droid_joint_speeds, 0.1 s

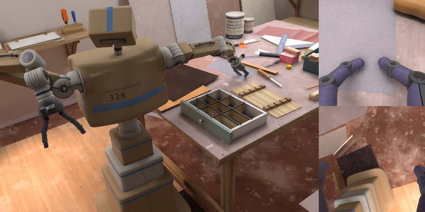R joints 16 121 28 142 -66 30 -87, 304 -353 303, 42 10 -90, -31 -92 -25, 126, tips 0 -74 146, 0 74 147. L joints -30 86 -109 45 29 -2 -44, -160 896 17, -18 59 -79, 95 30 0, 21, tips 0 18 146, 0 -19 147. Torso joints 422. Base. Camera 1333 -427 981, -78 36 -52, 46 88 -8

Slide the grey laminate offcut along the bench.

[0.00, 0.00, 0.00, 0.00, 0.00, 0.00, 0.00, 0.00, 0.000, 0.000, 0.000, 0.000, 0.000, 0.000, 0.08, 0.05, 0.05, 0.06, -0.09, 0.04, -0.09, 0.82, 0.000, 0.000, 0.000, 0.000, 0.000, 0.000, 0.000, 0.000, 0.000, 0.00]
